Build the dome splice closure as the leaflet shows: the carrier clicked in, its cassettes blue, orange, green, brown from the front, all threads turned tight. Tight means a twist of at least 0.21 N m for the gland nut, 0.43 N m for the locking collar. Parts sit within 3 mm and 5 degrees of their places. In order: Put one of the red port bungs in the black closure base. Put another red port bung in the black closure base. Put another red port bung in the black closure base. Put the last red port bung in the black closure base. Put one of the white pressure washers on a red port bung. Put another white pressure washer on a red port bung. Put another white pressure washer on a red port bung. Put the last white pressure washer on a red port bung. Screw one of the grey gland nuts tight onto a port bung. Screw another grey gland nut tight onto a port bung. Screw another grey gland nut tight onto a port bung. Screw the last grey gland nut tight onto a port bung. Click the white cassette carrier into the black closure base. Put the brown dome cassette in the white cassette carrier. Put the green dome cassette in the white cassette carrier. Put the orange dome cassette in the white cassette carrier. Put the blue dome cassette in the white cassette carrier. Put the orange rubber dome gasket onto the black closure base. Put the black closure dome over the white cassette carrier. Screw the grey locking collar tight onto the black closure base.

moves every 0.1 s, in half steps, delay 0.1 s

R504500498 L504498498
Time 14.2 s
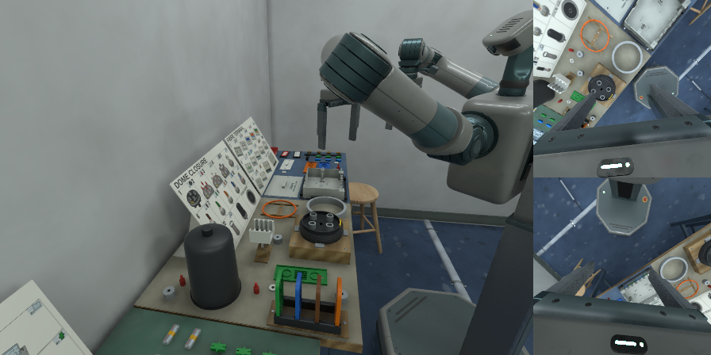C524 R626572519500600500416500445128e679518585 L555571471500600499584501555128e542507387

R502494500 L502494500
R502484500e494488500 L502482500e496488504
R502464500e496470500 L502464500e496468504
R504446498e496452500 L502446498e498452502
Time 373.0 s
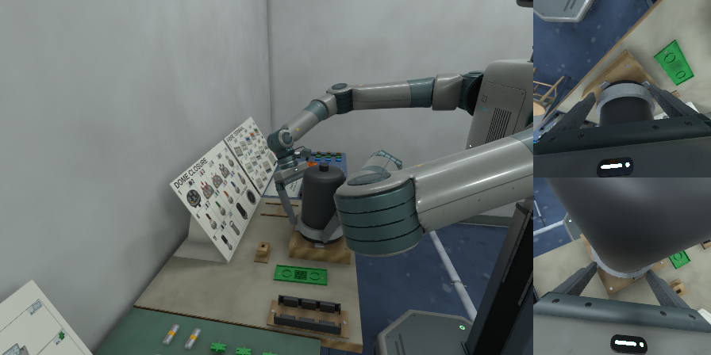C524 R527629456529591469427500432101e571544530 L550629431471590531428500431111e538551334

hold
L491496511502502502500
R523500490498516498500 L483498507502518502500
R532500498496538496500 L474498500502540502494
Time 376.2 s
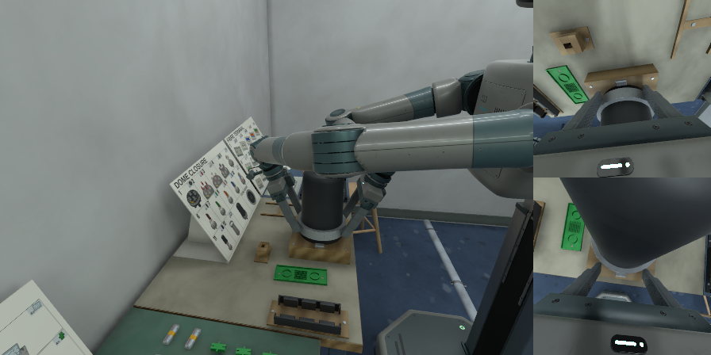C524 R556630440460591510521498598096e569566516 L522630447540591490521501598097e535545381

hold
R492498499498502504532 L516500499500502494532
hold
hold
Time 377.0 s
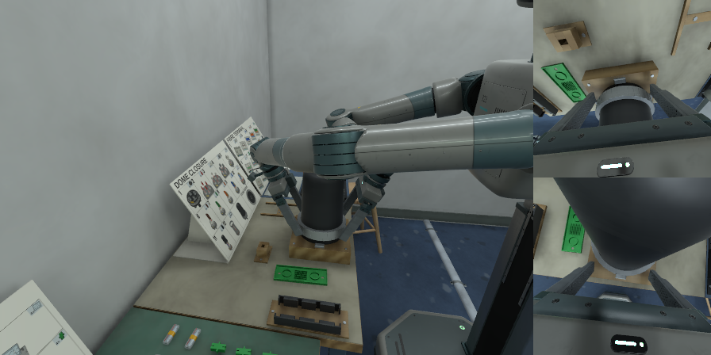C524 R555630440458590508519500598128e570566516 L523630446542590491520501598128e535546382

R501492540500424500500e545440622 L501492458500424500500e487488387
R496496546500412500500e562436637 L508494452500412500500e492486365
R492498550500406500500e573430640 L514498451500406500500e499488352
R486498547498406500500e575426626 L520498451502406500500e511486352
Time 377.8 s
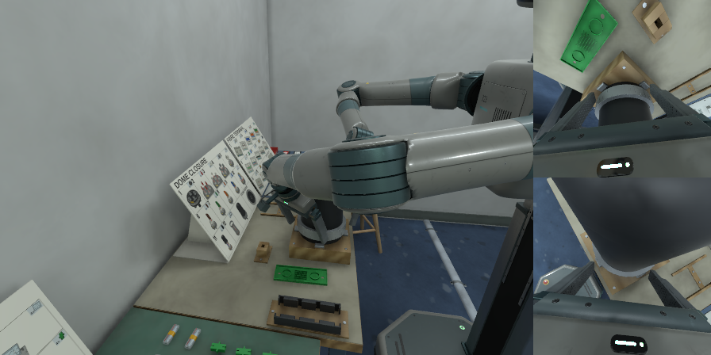C524 R551630454470591471430500571128e587545552 L527629433530590530430500571128e535539341

R466496521498426500500 L534498477500426498500
R467496517500430500500 L536498481500430498500
R465496511500432502500 L535498487500432500500
R465498509500432502500 L539498489500434500500e513488467
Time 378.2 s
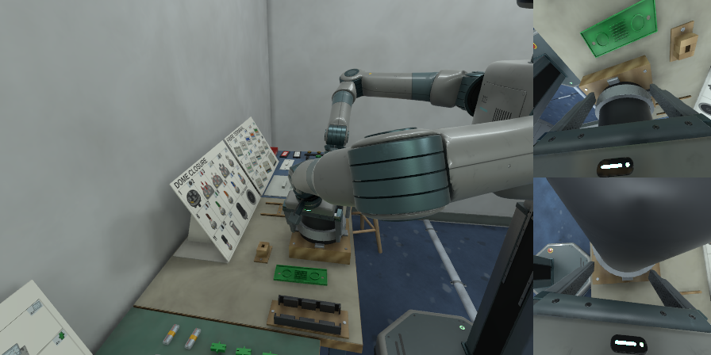C524 R545629458486591460407501535128e589534555 L533629429515590540406500535128e539534327

R468498504500432502500 L541498493500434498500e510510473
R468498502500432500500 L542498497500432498500e508538475
R466496495500430500500 L540498503502430498500
R465500491500426500500 L542502507500426500500e502574494
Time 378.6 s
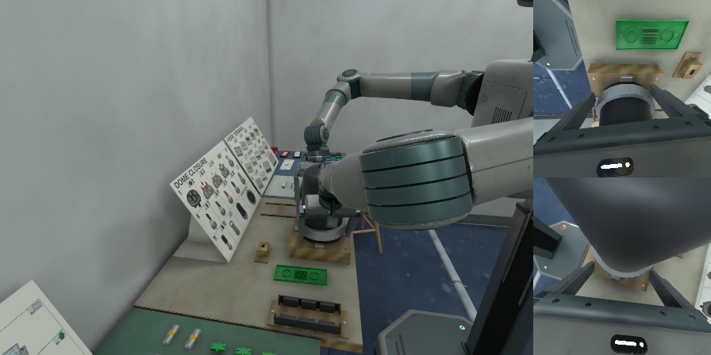C524 R539629459501591457400500497128e586534551 L539629428499591542400500497128e541533322

R463498487500420500500 L541498513502420500500e499586516
R461498483500416500500 L543498517500416500500e491588543
R465498479500418500500 L538496521502418500500e487580567
R472498478500428502500 L532496523502426502500e482564577
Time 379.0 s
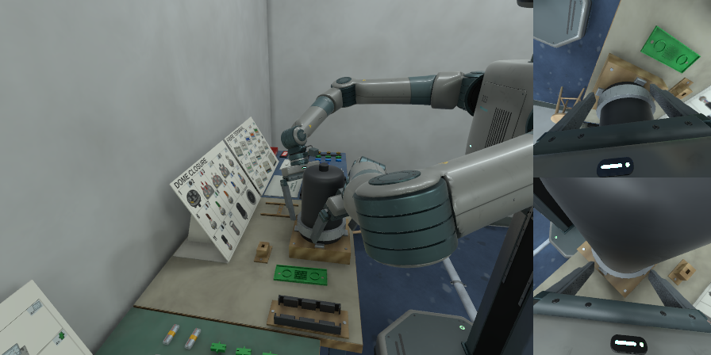C524 R532629457521590462412501453128e577540540 L546630430481591538411500454128e541546323

R483498485500452502500 L521496518502450502500
R492498493500476502467 L513498509502474502467
L506498502500492500500
hold
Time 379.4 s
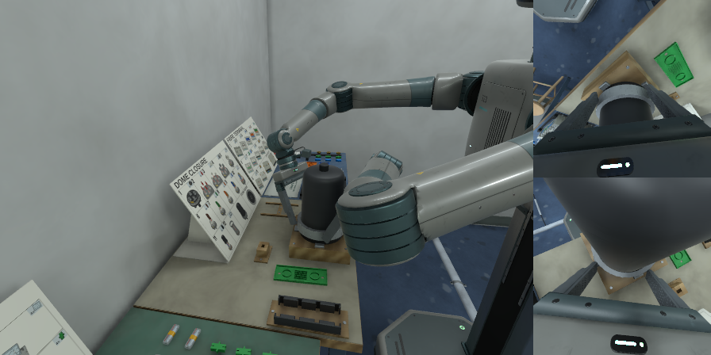C524 R527629455529591470428500431105e570543529 L550630431471591531428500431103e538554334

hold
R517498487498504498500 L489496511504506502500
R525500494496524498494 L482498505504526502494
R534502501496546498500 L470498498504548502500
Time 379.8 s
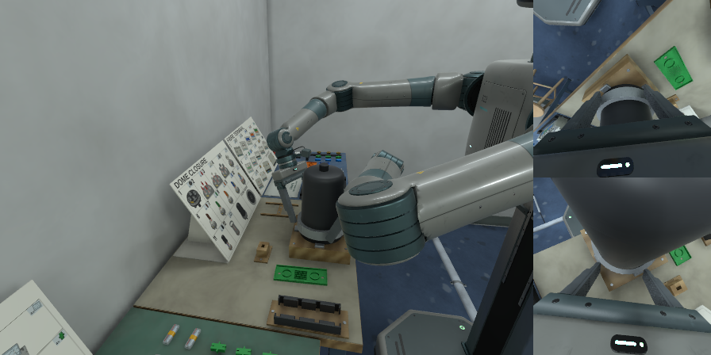C524 R527629456527591470427500432099e571542529 L551630430472591530427500431099e538554334

R546502506494566496500 L460500493504570502500e518446429
R552502504494578496500 L454500494506580502500e517436435
R554502500494580498500 L452500500508580503500e512434455
R553502494492576497500 L455498507508576503507
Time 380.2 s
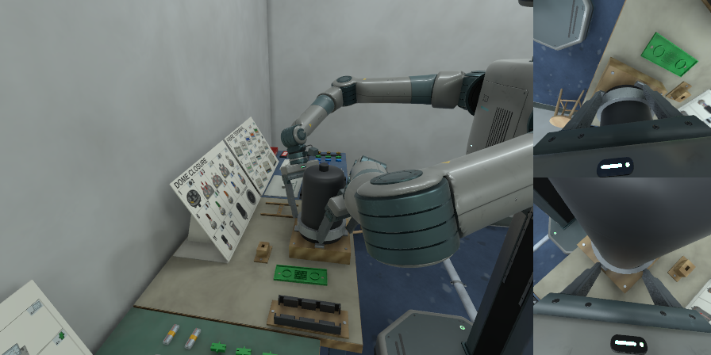C524 R533629459514592463407500464098e577539541 L545630427486592537407501464097e541546323

R547502488492568497500 L459498511508570503500
R543502483492562499500 L463498515508564503500
R540502481494558500500e518474521 L466496519508560503500e493488512
R538500477494556500500e509474509 L468496522508558503500e486494529
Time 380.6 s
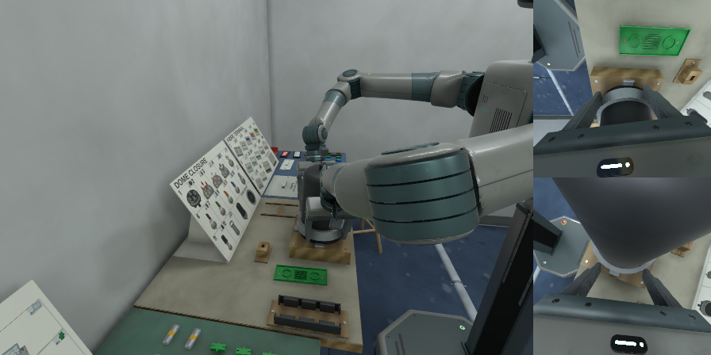C524 R539629461498591460400499503097e586534551 L538630425503591541400501504097e541536320

R534500475494556500507e504484502 L472496526506556500500e485508535
R534500473494556500500 L474498528506556500500e485518543
R532500470494556500500e500510500 L476498530506556500500e484526547
R531500468492558499500e500540500 L477498532506560500500
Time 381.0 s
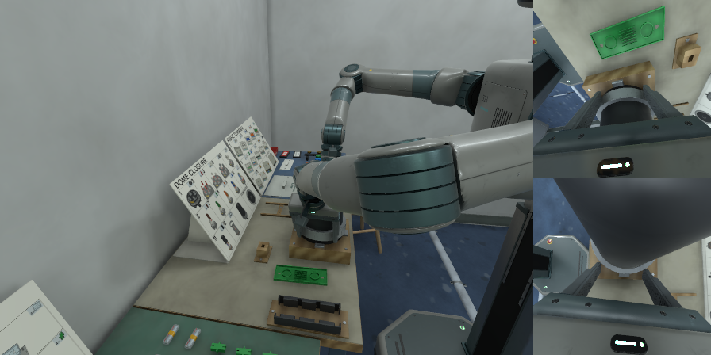C524 R545630460484592463407499536097e588530553 L532630427516591537407502536097e540536324

R531502462494564500500 L477498536506566500500
R531502458494570502500 L477498540506572500500
R530502454494578502500 L478498546506580498500
R524502448492582501500e458586443 L482500551506584498500
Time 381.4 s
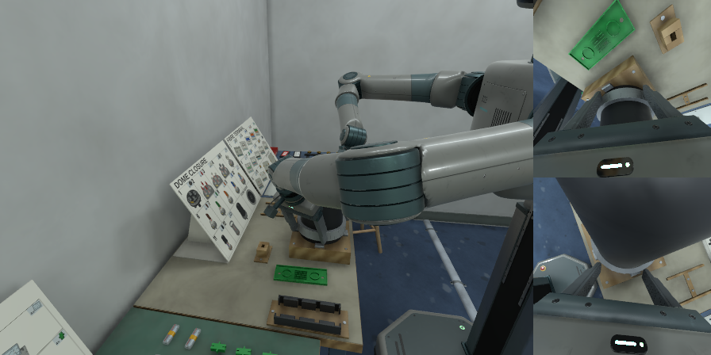C524 R551630456470591473428497569096e587537553 L527630430530591528428502569097e536540334

R520500445492586501500e446580422 L488500553506588498500
R512500443492586501500e438572397 L494500556506590498500
R506500442494588504500e437574383 L502500556506590496500
R498500444496586504500e441568377 L508500557504590496500
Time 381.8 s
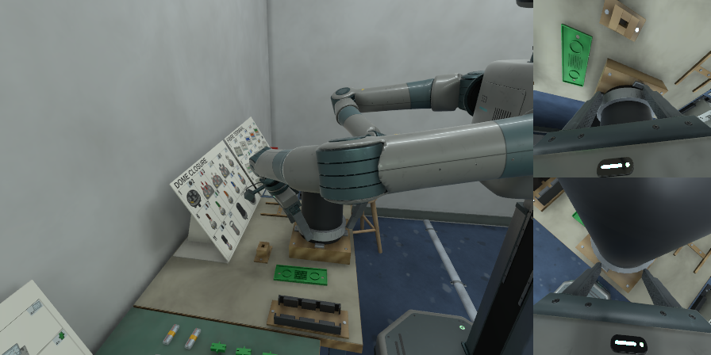C524 R556630449460591490471498596096e579550540 L522630438540591511470502595096e533544355

R492500447496580506500e453560384 L514500551502584496500
R489500457496568506500 L519500544502572496500
R488498471496544506500 L520500528502546496500
hold
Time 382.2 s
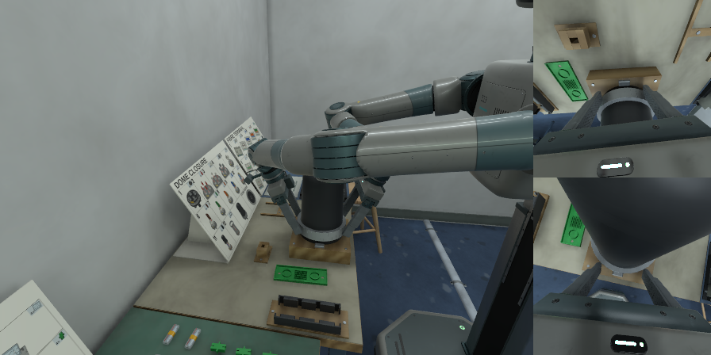C524 R556630441460591508516498599096e569560519 L521630446541591493516501599096e534545377

R490498495 L518500503500508494500
hold
R492498499498500506500
hold
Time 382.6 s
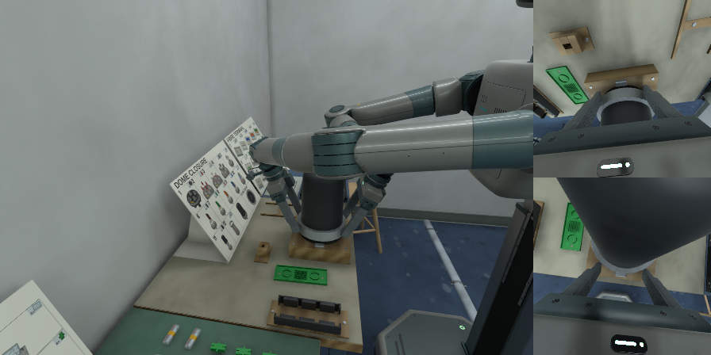C524 R556630440460591510521499598096e568562515 L522630447540591490521501598096e535546382

hold
R492498499498500504532 L516500501500502496532
hold
R492498499
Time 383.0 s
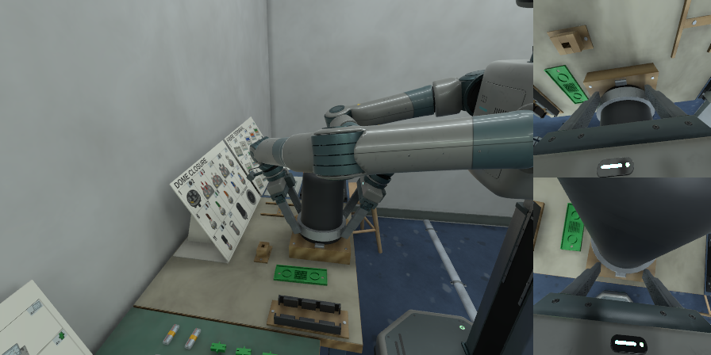C524 R555630440459591510522499598114e568563515 L523630447541591490522501598120e535546382

hold
hold
R504496506500486502500 L501496492502486498500
R505494516500466502500 L500492480502466500500
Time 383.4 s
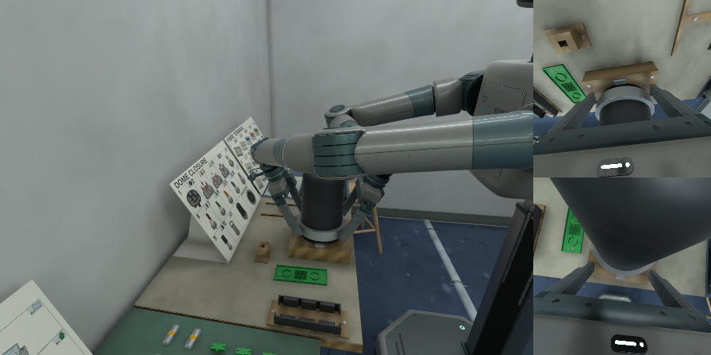C524 R555630440458591509520500598128e568562516 L523631447542590490521501598128e535546382

R504494530500442500500 L501492466500442500500
R501494538500426500500e545446620 L503494458500426500500
R497496544500418500500e558438633 L507496456500418500500
R490496545498414500500e568432630 L512496455502414498500
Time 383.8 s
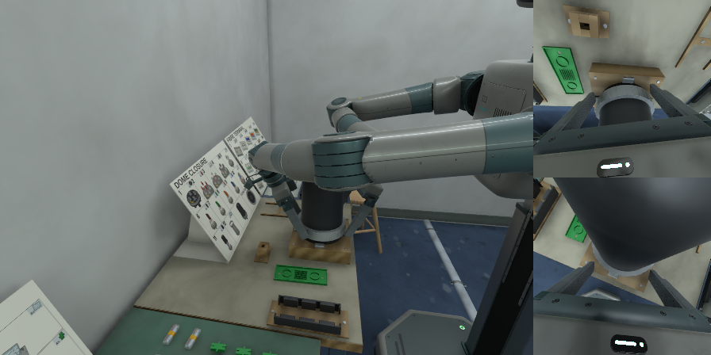C524 R555630445457590496489499599128e572558527 L523630442542590504489501599128e533545370

R487498543498414500500e569430616 L517496457502412498500
R481498541498412500500 L523496458502412498500e514484371
R477498536500414500500 L529498462500414498500e519480381
R473496532500418500500 L531498464500418500500e522476393
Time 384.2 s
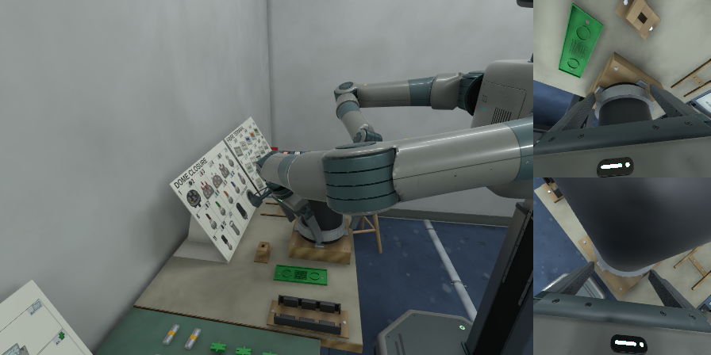C524 R551630453467591473437500578128e585542550 L526630434533590527437500578128e535542341

R472496528500422500500e520428526 L534498471500424498500e521478413
R470496522498428500500 L534496477500428500500e519474429
R469498518498434500500 L533498483502434498500e516472445
R469496514500438500500 L533498487502438498500e513474457
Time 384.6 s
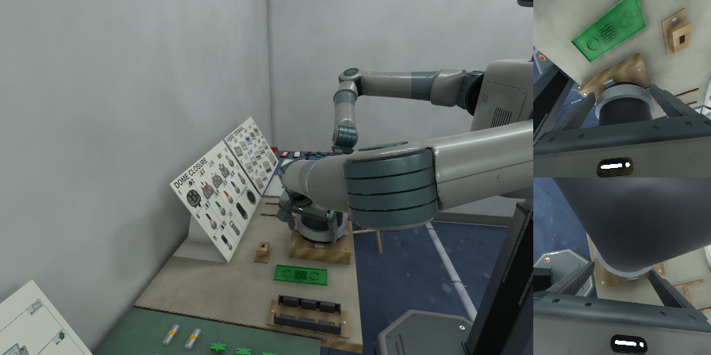C524 R547630456480591463412500548128e588533553 L531630430521591537413500549128e538538330

R469498510500440500500e487476487 L533498489500440498500e512476469
R469498508500438500500e483508483 L535498491500440500500
R470498504500438500500 L537498495500438500500
R470498502500438500500 L536498499500438500500
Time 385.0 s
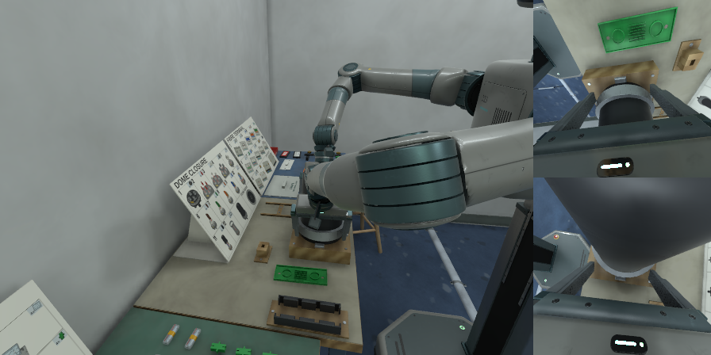C524 R541630458494590458401501515128e586528551 L536630428506590542401500515128e540534323

R468498496500436502500 L538498501500436498500
R468498494500432502500 L538500505500434498500
R467498487500426502500 L539498509500428500500
R465498483500422500500 L541498515502422500500e489564541
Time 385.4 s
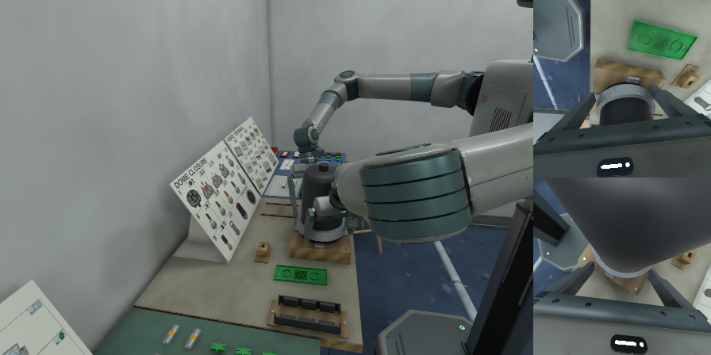C524 R535630458512590459404500472128e580537544 L543630428489591541404500473128e541539322

R465498481500422500500 L538496521502420500500
R467498479500426500500 L534498523502424500500
R477498482500444502500 L525498518502442500500
R489498489500468502467 L517498511500466500467
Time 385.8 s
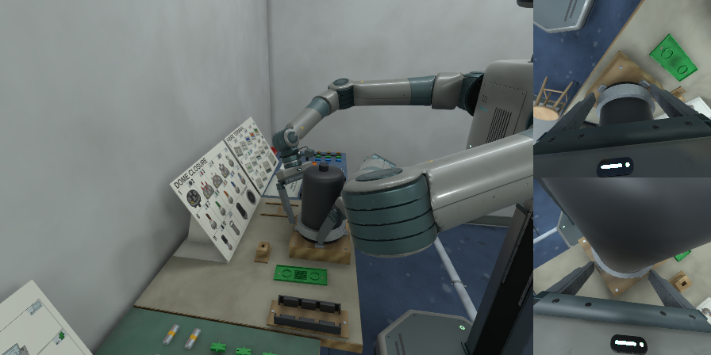C524 R530629455527590466422500438128e573541533 L548630431474590534421501438128e539548329

R498498496
L504496504500498502500
R513498487498498498500
hold
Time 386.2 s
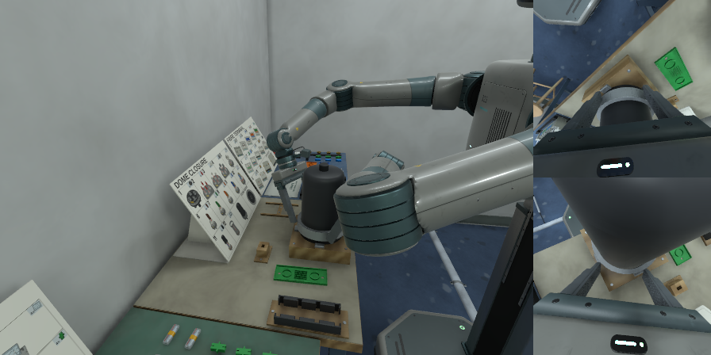C524 R527629456528591470427500431098e570541529 L551630431471591530428500430098e538552335

R521500490496512496500 L483496507504516504500
R530502496496534498500e521496538 L474498500504538504500e508466452
R542502503496558498500e537490567 L464498495504562502500
R550502506496574498500e550478582 L456500493506578502500
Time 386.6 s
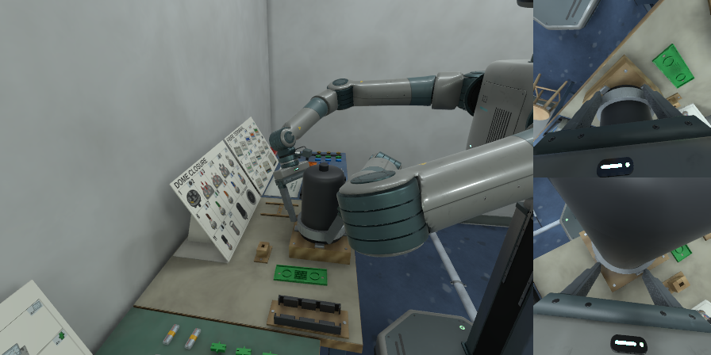C524 R529629458523592467418500443098e573539534 L549630429477591533418500442098e539547329

R552502502494580498500 L452500496506584502500
R552502496492578497500 L454498502506582502500
R549502490492572497500 L455496507506576502500
R545502485492568497500 L461496513508568503500
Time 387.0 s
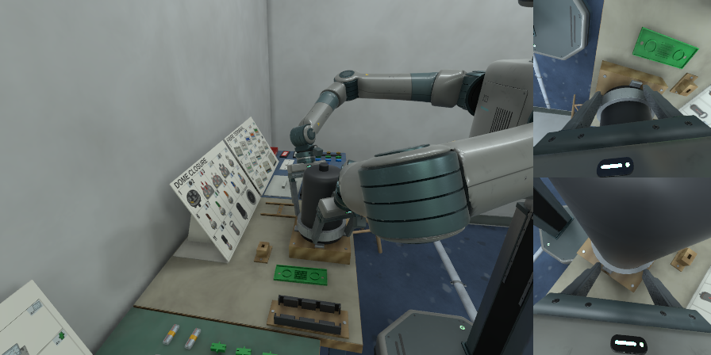C524 R535630460507592461402499480097e581535545 L542631426493592539402501480097e541537322

R541502483494562498500 L465496517508564503500
R538500479494558498500e511466511 L466496519508560503500
R536500477494556498500 L470496522508556503500
R532498474494552500500 L474496524508554503500
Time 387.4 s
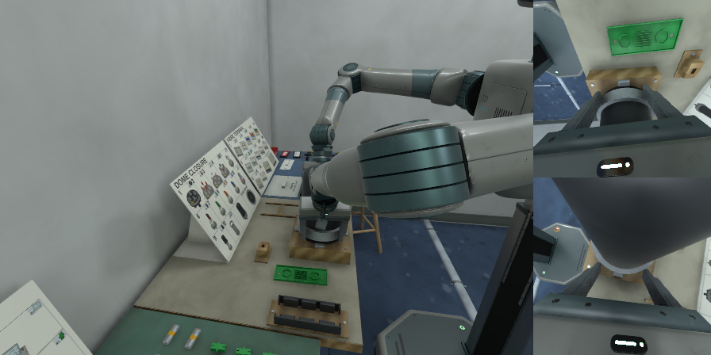C524 R542630460492591460401499517097e586528551 L536631426508591540401502517097e540531324

R530500472494552500500 L476496526508554501500
R530500470494554500500 L478496528506556500500
R531500466494560500500 L477496532506560500500
R531500462494566500500 L477496536506568500500
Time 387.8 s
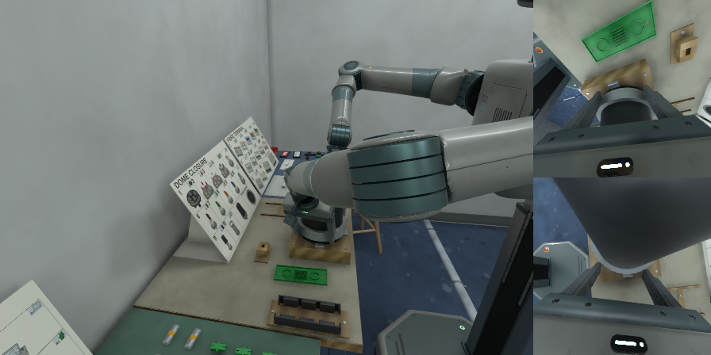C524 R547630459480592465412498547097e587527552 L531631428521591536412502547097e538535328

R531500456494574502500 L477496542506576500500
R530500452492582501500e467588459 L478498548506584500500e479534611
R524500448492586501500e451586432 L484498553506588498500e482530631
R518500445492588501500e441580411 L490498555506590498500e487528641
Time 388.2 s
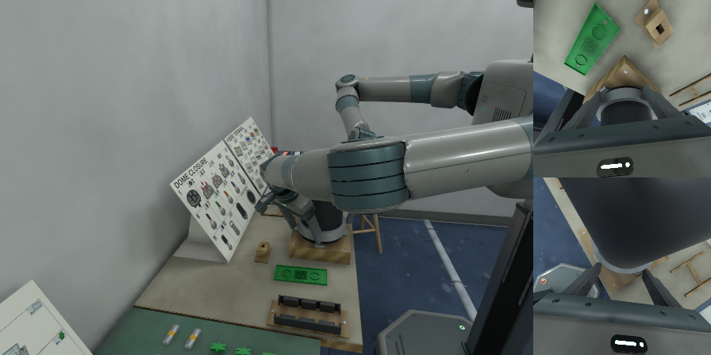C524 R553630453464591480447498584096e582542546 L524631434536591520446502584097e534541347

R510500443494588502500e436578391 L496498556506592498500e493526646
R504500442494588504500e439574379 L504498556506592496500
R496500446496584504500e447566380 L510498553504588496500
R492500451496578504500e460556391 L516498547504580496500
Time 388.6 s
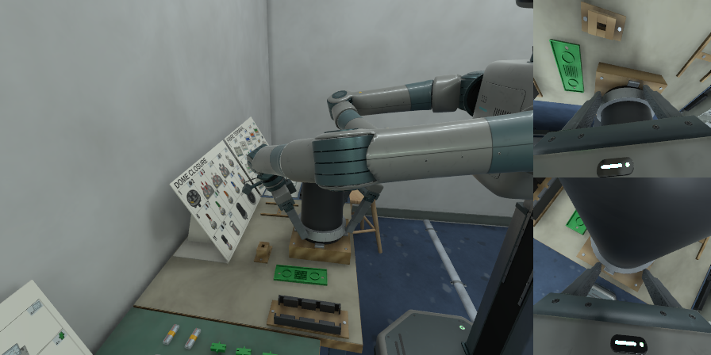C524 R556631445459591497489498599096e573552532 L521631441542591503489502599097e533543365

R489498463496558504500 L517498535502560496500
R490498479 L518498521502536496500
R491498491498512506500
hold
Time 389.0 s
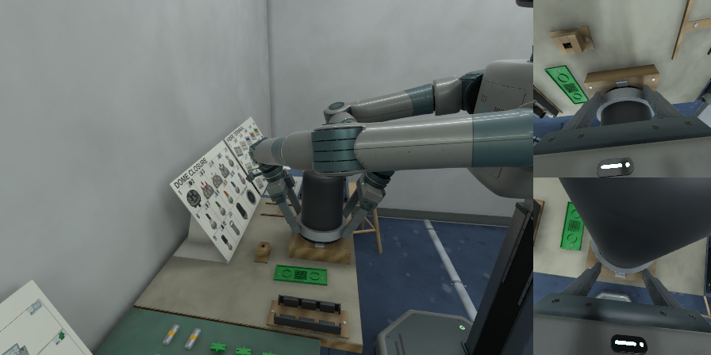C524 R556631440460591510521499598096e567560515 L522631447540591490521501598097e535544382

hold
hold
R492498499498500504532 L516498499500500494531
hold
hold
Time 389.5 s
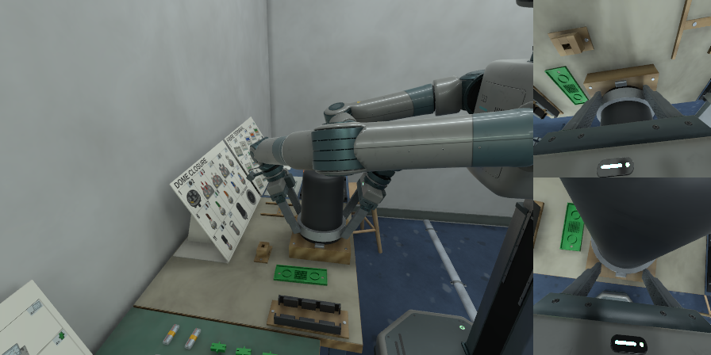C524 R555631439459591510522499598123e567560515 L523631447541591490522501598124e535544382

L500498500502500498500
R504498502498494500500 L498498498502496500500
R505496512498476500500 L499496488502478500500
R504492524500454500500 L500492474500454500500
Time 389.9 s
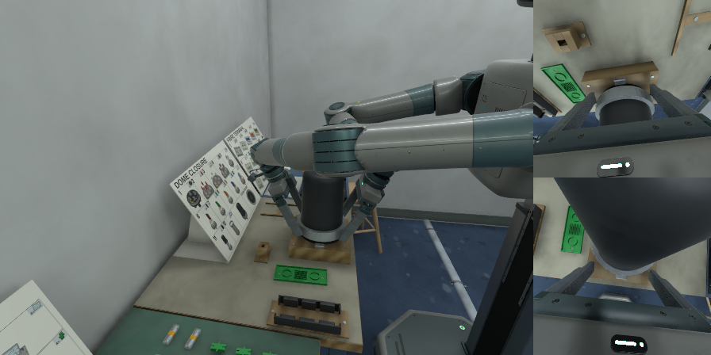C524 R555631440458590509521500598128e567560515 L523631447542590490521500598128e535545382

R501492536500432500500e538450607 L501492462500432500500
R499494542500418500500e553440624 L504494454500420500500
R494496546500412500500e564432633 L510496453500414500500
R488498545500412500500e569432624 L518498453502410498500
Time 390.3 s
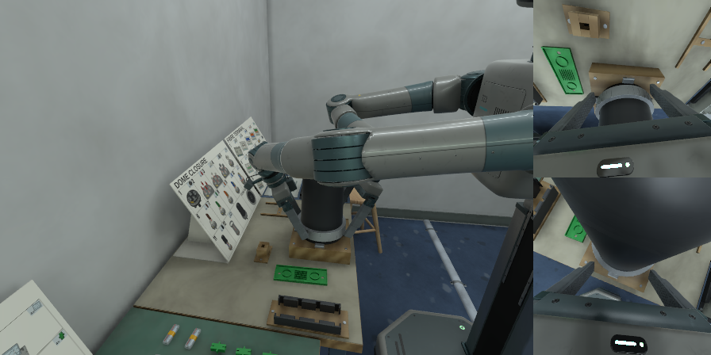C524 R554630446458591493482500598128e575550535 L523630441542590507483501599128e533543361

R483498543498412500500e568426608 L523498458502410498500
R477498538498412500500e558420583 L527498458502412498500
R473498534498414500500 L531496464500416500500
R472496530500418500500 L533496468500420498500e521470405
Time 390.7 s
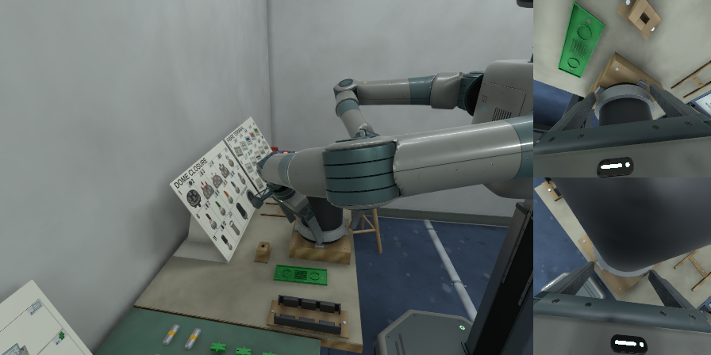C524 R552630452466591475441500581128e583541548 L526630434535590525441500581128e534541344

R470496524500426500500 L534496475500426498500e518466425
R468496520500432500500e497446492 L532498480502432498500e516464443
R469496514500438502500e496474494 L533498485500438498500e513466459
R471498512500440502500e496502496 L531498488500440500500
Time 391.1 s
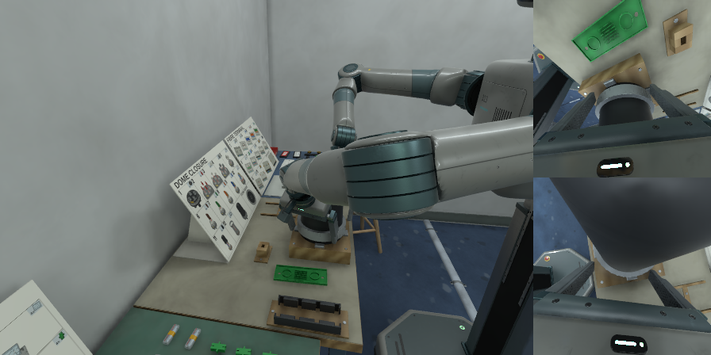C524 R547630457480591463412500547128e586528552 L531630430520590538412500547128e538534330

R471498508498442500500 L533498492500442500500
R471498506500442500500 L535498493500442500500
R472498502500440500500 L536498497500442498500
R472498498500438500500 L536498499500440498500
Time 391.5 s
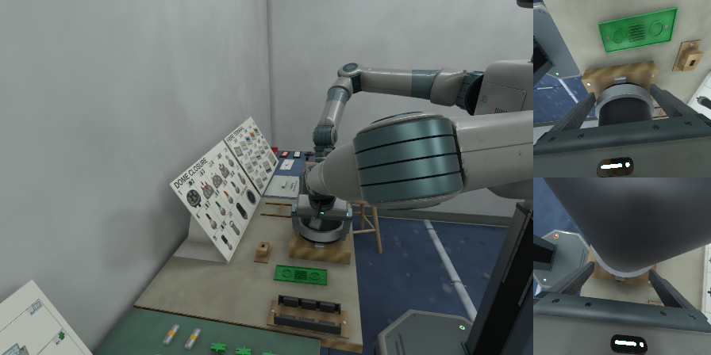C524 R541630459494591458401500515128e585529551 L536630428506590542401500515128e540529325

R470498494500436500500 L538500503500436498500
R467498491498432500500 L540500507500430500500
R465498487498424502500 L539498513500424500500
R463498483500420502500 L541498517502420500500e488578545
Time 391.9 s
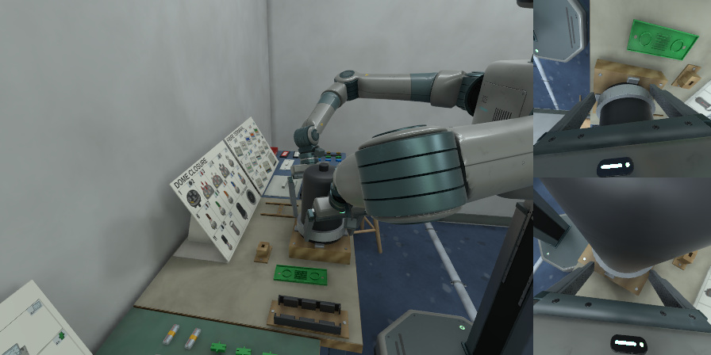C524 R535630458512590459404501473128e579538543 L543630428489591541404500474128e540537324

R466498477500422502500 L537496521502422500500e483568563
R472498478500432500500 L532496523502432502500e482560573
R483498485500456500500 L521496516502454502500e488540555
R494498494500478500467 L511498509500476502467
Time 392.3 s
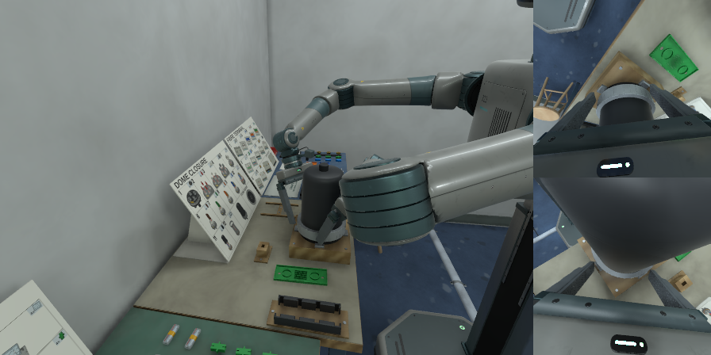C524 R530630455527590466421500438128e572541532 L548630431474590534421501439128e538546332

L504498502500492500500
hold
hold
R517498487498504498500 L489496511504506502500
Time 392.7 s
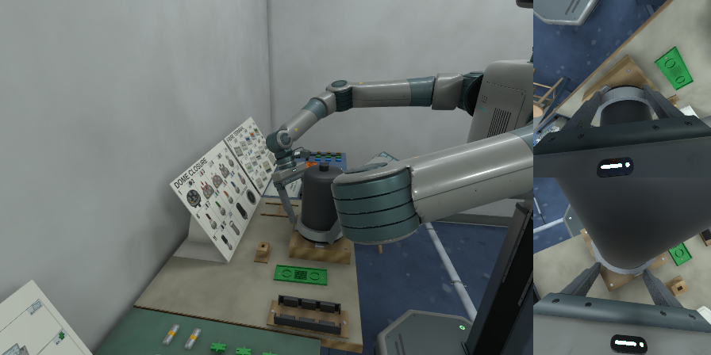C524 R527630456529591470428500431099e570541528 L551630431471591530428500431099e537548336

R525500494498522498500 L482498505504526502500
R534502501496546498494e528492552 L470498498504548502495
R546502506496568498500 L460500493504570502500e518444429
R552502504494578498500 L454500492506580502500e517428439
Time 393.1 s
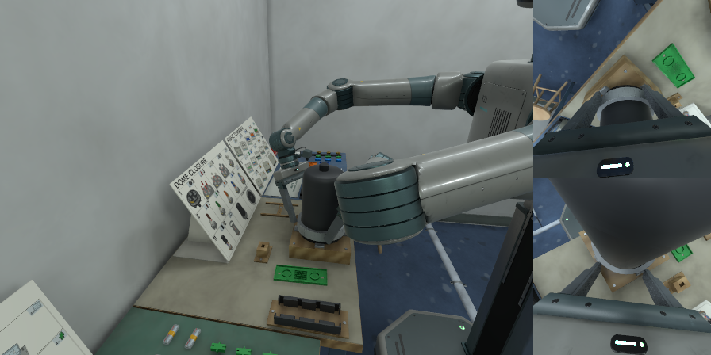C524 R528630457525592468421500439099e572540532 L549630429475591532421500439098e538545332

R552502498494578498500 L454500498506580502500
R551502492492574497500 L456498505508576503500
R547502488492568497500 L459498511506568502500
R543502483492562497507 L463496515508562503500
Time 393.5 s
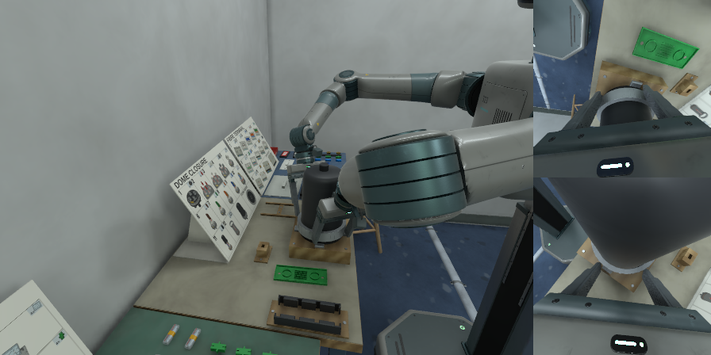C524 R536630461506592460401500485097e583532548 L541631426495592540401501485097e540529324

R538500479494556500500 L469496518508556503500
R534500479494552500500 L472496520508552503500
R532500476494548500500 L474496522506548502500
R530502474494546500500e504502506 L476496522506546502500e490522527
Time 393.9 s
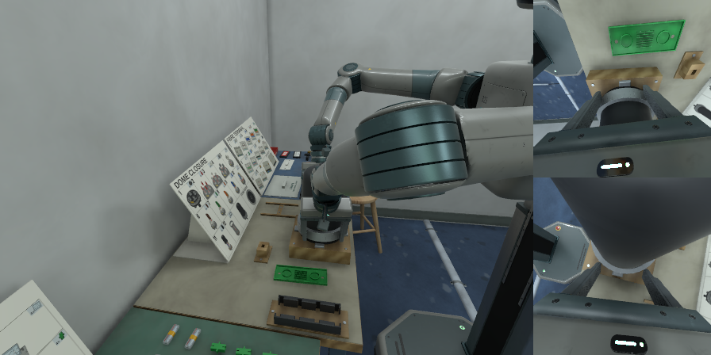C524 R542630461492592461402499518097e586526551 L536631426509591540402502518097e539527326

R528500474494546500500e505524508 L478498524506546500500
R526502472494548500500e505542510 L480498527506548500500
R529502468494554500500 L478498530506554500500
R531502464494562500500 L477498534506564500500
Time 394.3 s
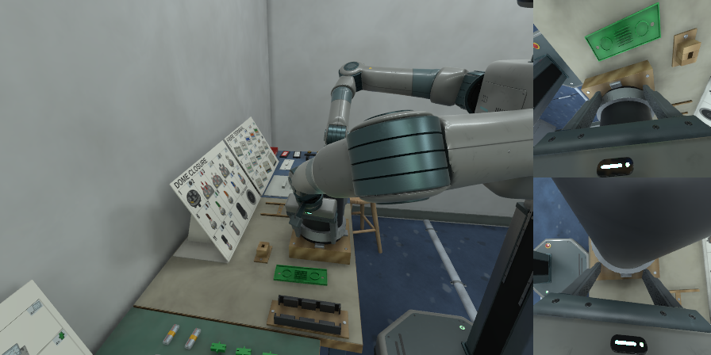C524 R547630459481592465411499545097e588530553 L531631427520591536411502545097e537531331

R531502458494572502500 L477498540506574500500
R530502452494580502500e471588464 L478498546506582498500
R524502448492584501500e457588438 L482498551506586498500
R518502445492586501500e444580417 L488498553506588498500
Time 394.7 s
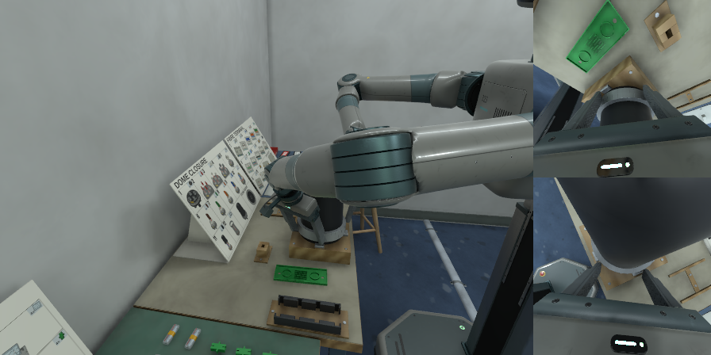C524 R552631454467591477438497578096e583544548 L525631432534591524438502578097e534538346

R512500443494586502500e438576399 L496500556506588498500
R506500442494586504500e437566385 L502500556506588498500
R500500448496580504500e441546383 L508500553504582496500
R493500455496568506500 L513500545504570496500
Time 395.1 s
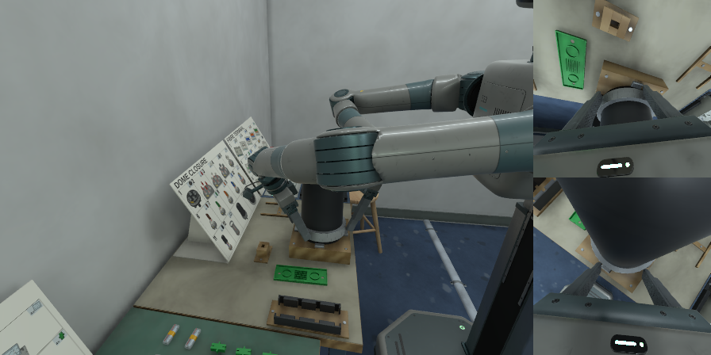C524 R556631447460591493478498598096e575553534 L522631439541591508477502597096e533541363

R490498469496544504500 L516500529504546496500
hold
R490498493 L517500507502508496500
R490498497498500506500
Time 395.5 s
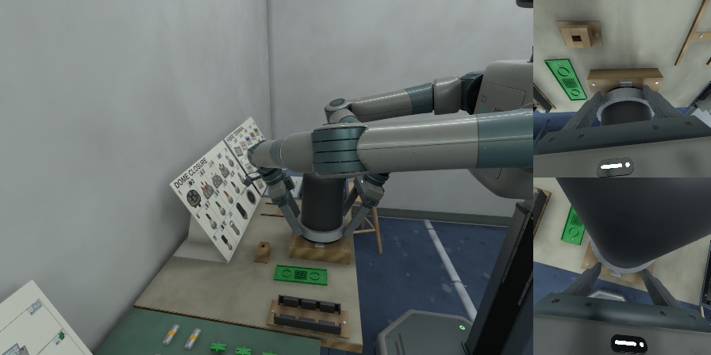C524 R556631442460591505509499600096e569557520 L521631444541591495509501600096e534543377

hold
hold
R490498497
R490498493498506504500 L518500505502508494500
